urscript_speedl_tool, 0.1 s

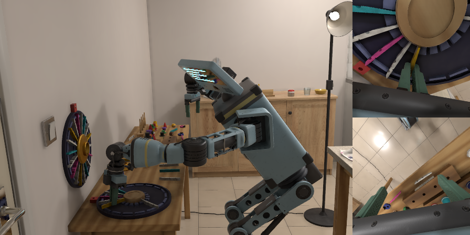R 79 464 2104, 1 100 0, -52 0 -85, 110. L -287 649 1352, -14 99 -10, 60 1 -80, 6. Base. Camera 678, -1 23 97, 100 5 0

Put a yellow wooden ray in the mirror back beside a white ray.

speedl(in_tool([0.000, 0.000, 0.000, 0.00, 0.00, 0.00]), a=5) # right
rq_move(0) # right
speedl(in_tool([0.002, -0.007, 0.015, 0.00, 0.00, 0.00]), a=5) # left
rq_move(255) # left
set_base([0.000, 0.000, 0.00])
